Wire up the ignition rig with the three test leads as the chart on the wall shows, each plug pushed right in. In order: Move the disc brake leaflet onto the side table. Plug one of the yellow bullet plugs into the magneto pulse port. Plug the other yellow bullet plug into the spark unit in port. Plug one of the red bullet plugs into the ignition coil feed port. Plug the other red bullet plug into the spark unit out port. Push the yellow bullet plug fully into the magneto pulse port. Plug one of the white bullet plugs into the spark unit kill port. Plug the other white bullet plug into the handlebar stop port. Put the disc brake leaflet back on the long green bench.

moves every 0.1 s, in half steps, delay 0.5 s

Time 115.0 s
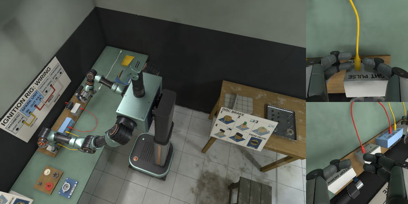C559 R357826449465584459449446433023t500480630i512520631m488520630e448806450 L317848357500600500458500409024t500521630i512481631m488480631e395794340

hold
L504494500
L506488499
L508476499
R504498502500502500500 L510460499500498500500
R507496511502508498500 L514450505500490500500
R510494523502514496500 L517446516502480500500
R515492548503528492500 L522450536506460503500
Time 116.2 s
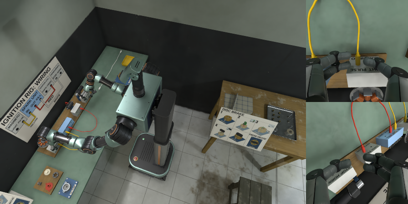C559 R357826451464585461446447435023t500480630i512520631m488520630e449806450 L318840357500600500463500407024t500521630i512480631m488480630e395795339

R525486591506554482500 L531470571510420505500
R523486591506556481500 L531470571512420505500
R523486591508556481500 L531472571512420505500
R521484591508554483500 L529470569510422505500
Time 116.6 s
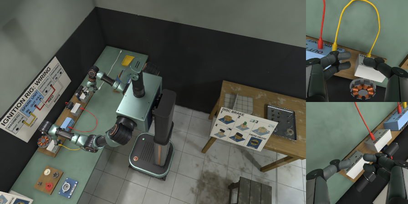C559 R361825466463590475423456454023t500480630i512520631m488520630e450807458 L323831369496600505506505400024t500521630i512480631m488480630e399798345

R520488582506550484500 L528472565510428503500
R516490562505538488500 L521478548508446503500
R512492539505524490500 L515486532504464502500
R506494517503512494500 L509492513502482502500
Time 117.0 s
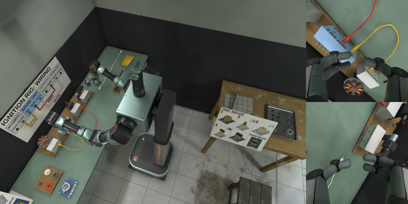C559 R366822488471596496405470492023t500480630i512520631m488520630e449804467 L330825386487599508564515425024t500521630i512480631m488480630e406800357

R502496502 L504496502502494500500
hold
hold
hold
